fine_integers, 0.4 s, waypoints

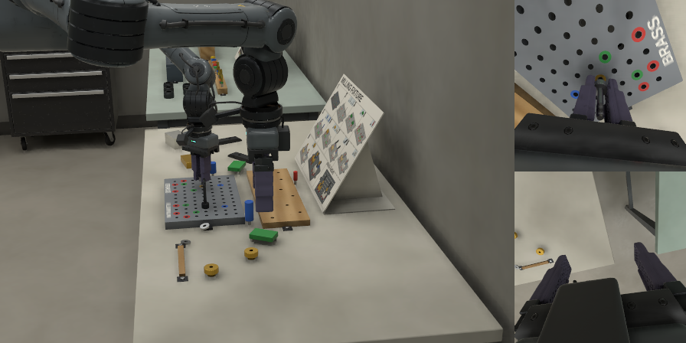R 401 -355 307, 0 0 -100, 0 -100 0, 94. L 268 401 51, 0 0 -100, -76 65 0, 18. Base. Camera 349 -1533 793, 3 93 -35, 100 -4 -2
40117,-35506,30719,31415,-11,-4,9400,26772,40120,5088,13132,-28535,19,1756,0,0,0

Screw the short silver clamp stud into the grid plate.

40113,-35502,30718,31415,-11,-6,9400,26785,40141,4524,13112,-28544,14,0,9,0,1
